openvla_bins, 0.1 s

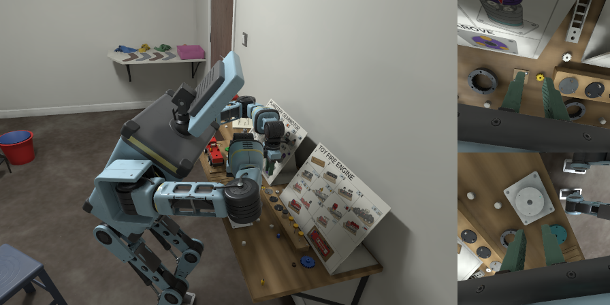R 44 144 1196, -4 87 50, -100 -3 -2, 24. L 184 82 1401, -4 86 51, 24 50 -83, 27. Base. Camera 871, 4 -86 -51

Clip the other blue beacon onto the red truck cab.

131 140 114 128 128 128 55 128 134 117 128 128 128 62 128 128 128
